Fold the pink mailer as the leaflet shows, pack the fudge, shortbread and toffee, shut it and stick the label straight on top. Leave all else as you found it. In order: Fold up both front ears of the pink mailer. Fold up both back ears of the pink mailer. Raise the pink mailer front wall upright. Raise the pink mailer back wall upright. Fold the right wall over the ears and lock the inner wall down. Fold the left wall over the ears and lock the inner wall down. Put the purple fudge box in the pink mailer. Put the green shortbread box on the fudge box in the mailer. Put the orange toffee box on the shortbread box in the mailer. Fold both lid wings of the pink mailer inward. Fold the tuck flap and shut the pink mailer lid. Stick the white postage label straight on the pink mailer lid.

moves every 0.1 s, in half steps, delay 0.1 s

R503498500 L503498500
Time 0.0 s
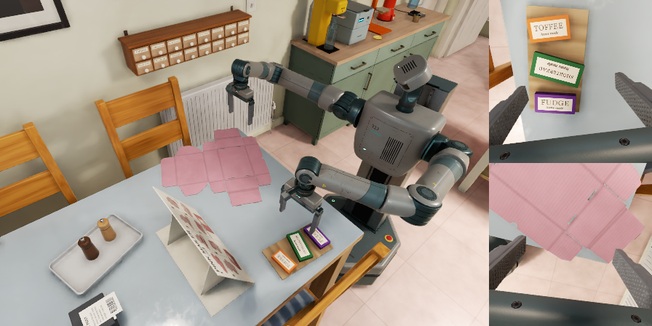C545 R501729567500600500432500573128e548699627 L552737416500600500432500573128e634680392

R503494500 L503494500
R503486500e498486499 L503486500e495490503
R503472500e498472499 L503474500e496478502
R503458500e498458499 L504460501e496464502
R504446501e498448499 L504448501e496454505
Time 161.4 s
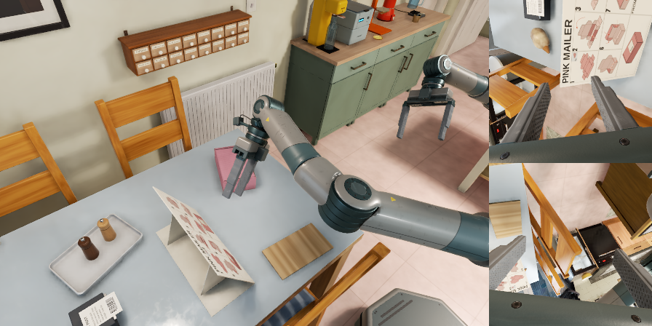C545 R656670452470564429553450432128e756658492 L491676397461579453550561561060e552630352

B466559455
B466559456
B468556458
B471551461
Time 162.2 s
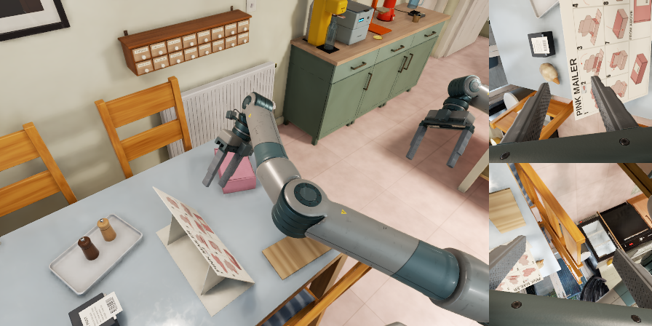C545 R651670424455564438537450422128e758658443 L478676408452579463563561548060e529630350

B494509493
B497505499
B495512501
B491523500
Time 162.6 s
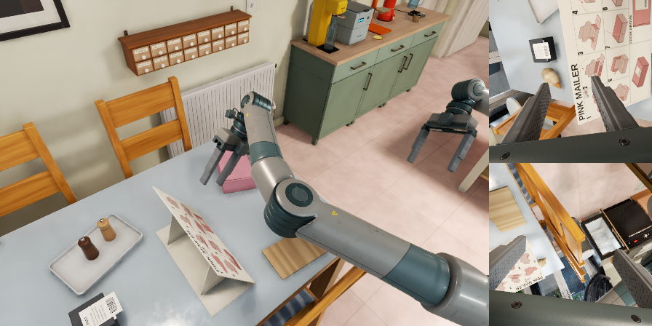C545 R650670422453564439535450421128e756658439 L477676409451579463563562547060e526630349

B486535499
B483544500
B480552501
B477557501
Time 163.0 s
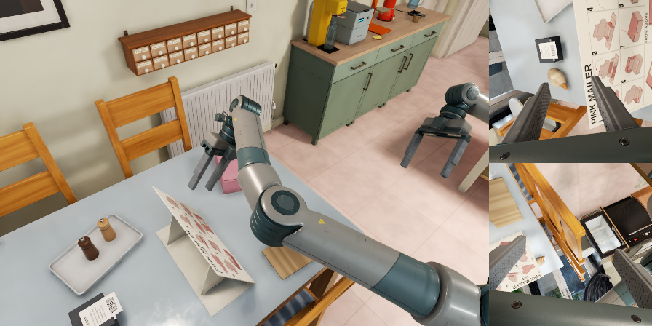C545 R636670412453564439535450421128e741658429 L463676399451579464563561547060e510630338

B475562500
B475563499
B476563500
B476562500
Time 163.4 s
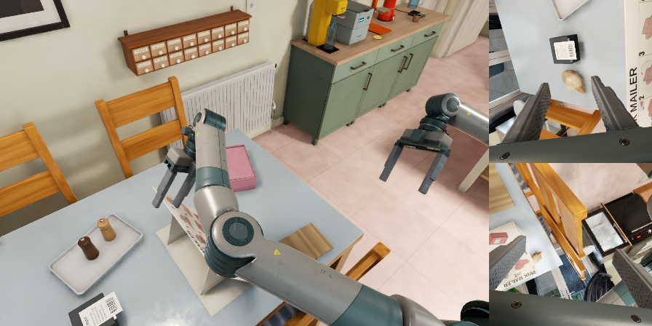C545 R613670397454564439535450421128e717658413 L440676384451579464563561547060e487630322

B477559500
B479553500
B482545501
B485536500
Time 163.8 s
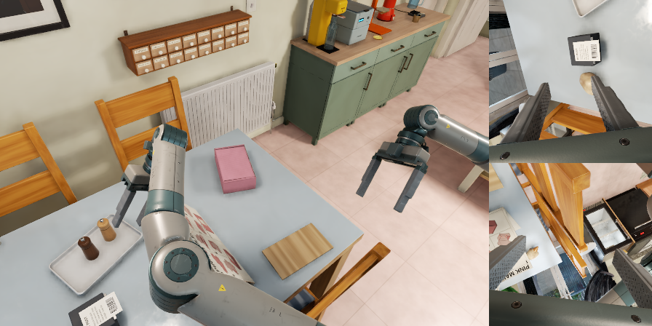C545 R591670382454564439535450421128e697658399 L418677369451579464564561547060e467630309

B489526500
B494516500
hold
hold
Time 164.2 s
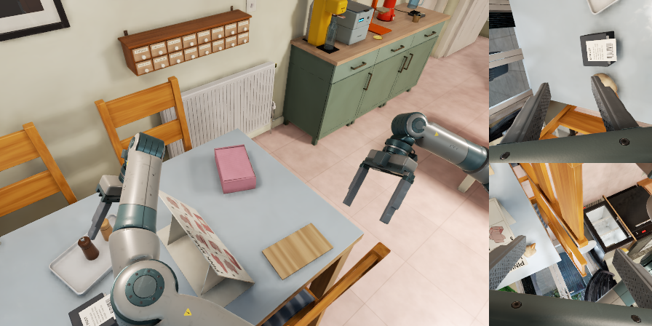C545 R583670376454564439535450421128e691658394 L410676363451579464563561547060e460630304

hold
hold
hold
hold
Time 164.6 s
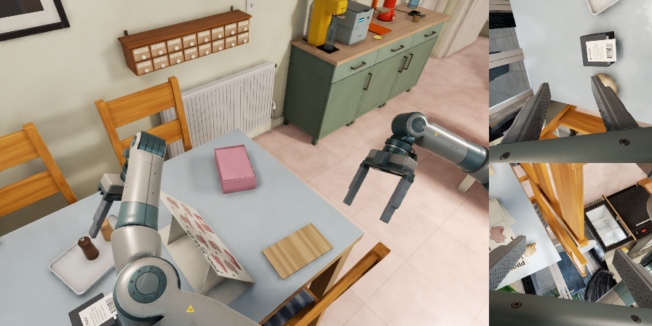C545 R584670377453564439535450421128e691658395 L411676364451579463563561547060e460630304

hold
hold
hold
hold
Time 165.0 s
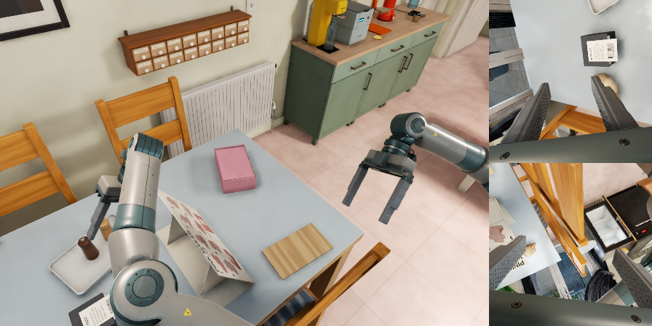C545 R583670376454564439535450421128e690658394 L410676363451579463563561547060e460630304

hold
hold
L495538491500500500495
L488580486500500500490
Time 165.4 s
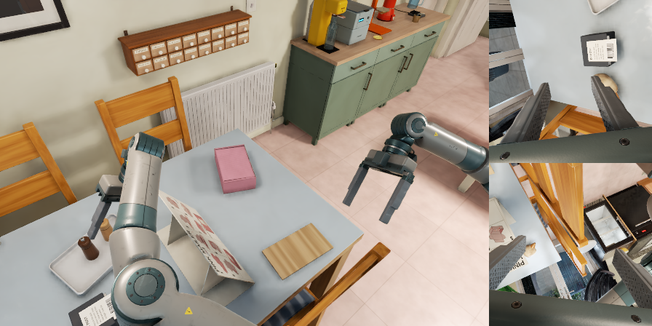C545 R583670376454564439535450421128e690658394 L410676363451579464563561547059e460630304

L482614478
L479624475500500500496
L479624475e489550494
L480622477500500500495
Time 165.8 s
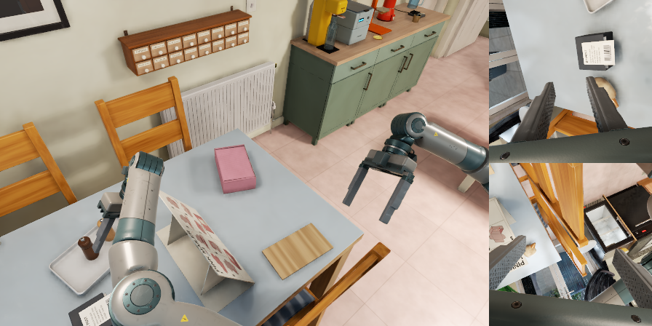C545 R583670376454564439535450421128e690658394 L406695360451579463563561547046e457640301

L482620478
L482622478500500500495
L482622478
L482620481
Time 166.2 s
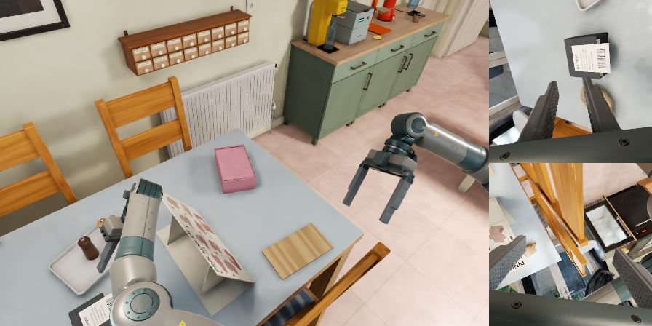C545 R583670376454564439535450421128e690658394 L403716357451579463563562547036e456649300

L485614483e506548518
L490610487
L495606491
L498598493
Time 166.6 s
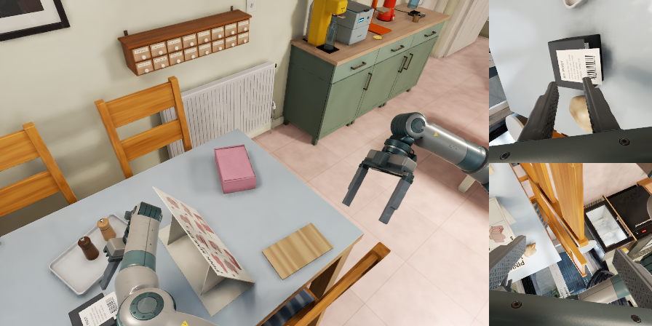C545 R583670376454564439535450421128e690658394 L400737354451579462563562547036e457657302

L499568494
hold
L504506498
hold
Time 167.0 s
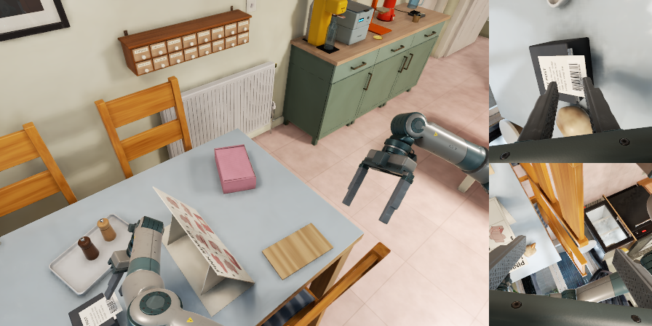C545 R583670376454564439535450421128e690658394 L399748353451579463563562547036e458661304

hold
hold
L501516498
L500532497
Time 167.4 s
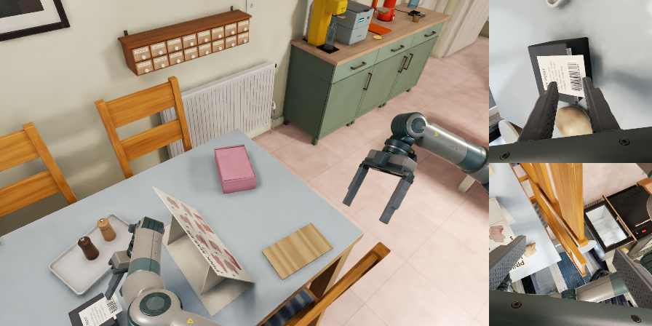C545 R583670376454564439535450421128e690658394 L399748353451579463563562547036e458662304

L495544493
L490542490
L486538486
L485532483502500501490
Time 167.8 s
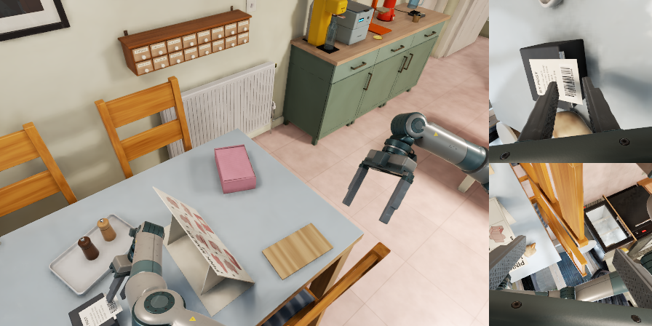C545 R583670376454564439535450421128e690658394 L398755353451579463563562547036e459666305

L489516488
L496502492502500501483
L500488497
L502480497500500500492e501492511
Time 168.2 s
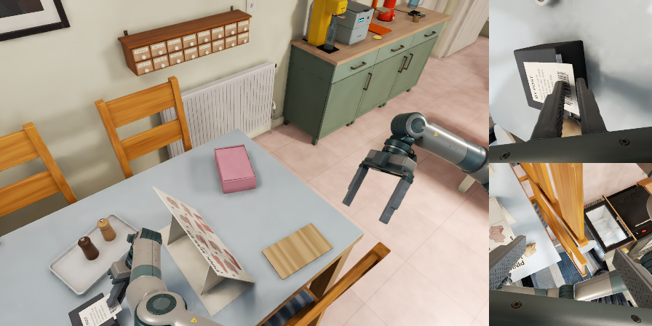C545 R583670376454564439535450421128e690658394 L396759351451579463563561547018e459667305

L502476497
L499478494501500498494
L500478497504500495490
L501482498506500492500
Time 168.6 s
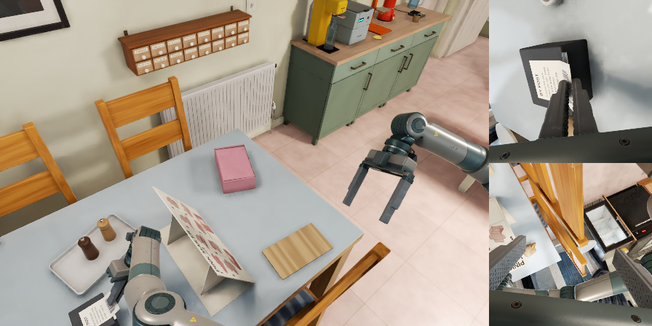C545 R583670376454564439535450421128e690658394 L395755351451579463563562547004e458664303

hold
hold
hold
hold
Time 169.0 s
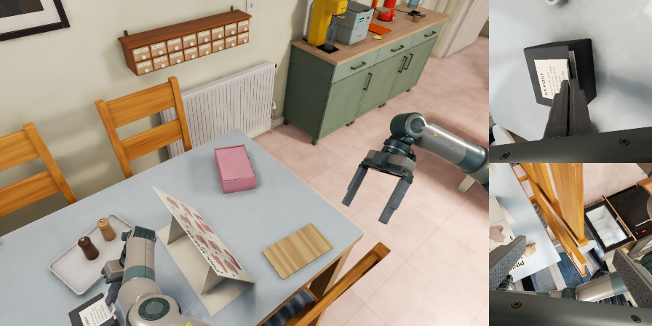C545 R583670376454564439535450421128e691658394 L395754351453581465565559549000e458664302

hold
hold
hold
hold
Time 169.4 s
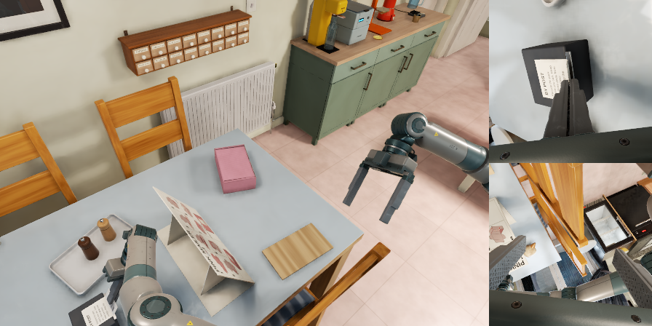C545 R583670376454564439535450421128e691658394 L396754351454581465565558549000e458664302

L499480494
L498466493
L495454491
L493452489
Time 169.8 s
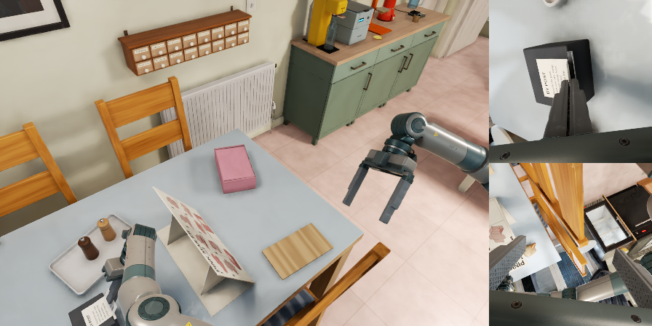C545 R583670376454564439535450421128e690658394 L395751351454582465565558549000e457662300

L493450489
L492446491
L490442490
L492436491
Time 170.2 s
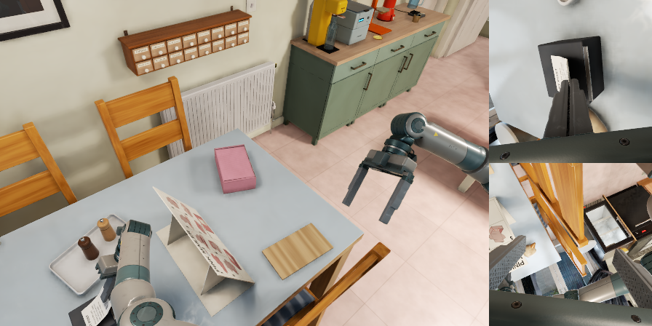C545 R583670376454564439535450421128e690658394 L393743349454581465565558549000e455658297

L498426493e495470493
L505412497500502500500e494462488
L517394504500508500500e494454482
L528380510500514500500e493452474
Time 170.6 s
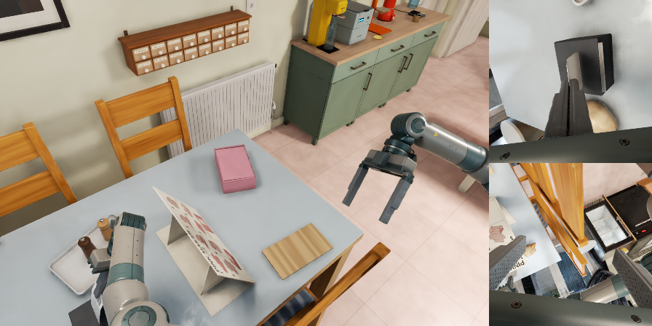C545 R583670376454564439535450421128e690658394 L393730349453582466566558549000e454652293

L535370510499518502500e493452474
L537366512499520502500e495454471
L537366512498520499500e499452476
L538368513498522499500
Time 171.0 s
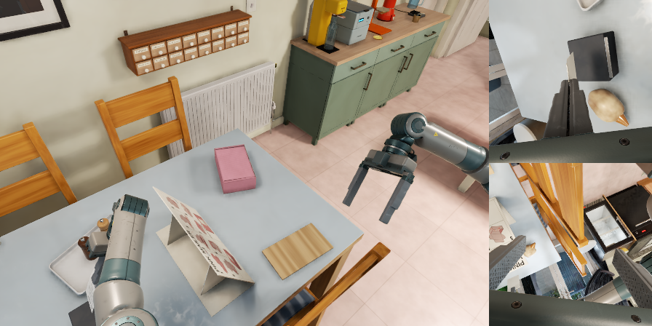C545 R583670376454564439535450421128e690658394 L398709351450581471570558541000e452643287

L543372517498522499500
L552380518499522502500
L562394524500524500500
L576410530500526500500
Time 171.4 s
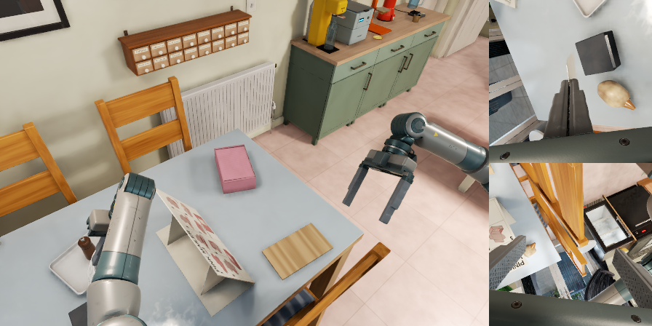C545 R583670376454564439535450421128e690658394 L405688354446581478575558531000e452637284

L591428537500528500500
L604444542498530499500e509472520
L615458548498532499500e512470527
L621466551498532499500
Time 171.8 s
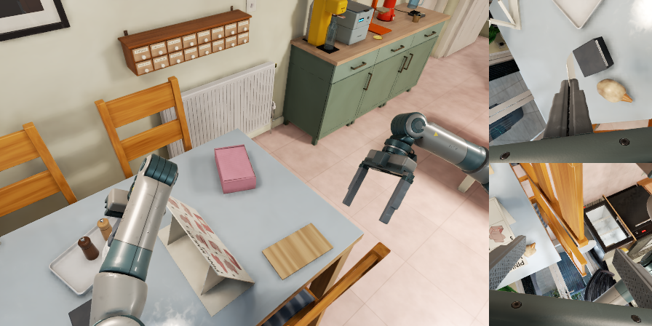C545 R583670376454564439535450421128e690658394 L420676361444582487580558518000e454633285

L627470553500534500500
L627472553500534500500e520460542
L630472552500534500500e524446540
L628470551500532500500e531436545
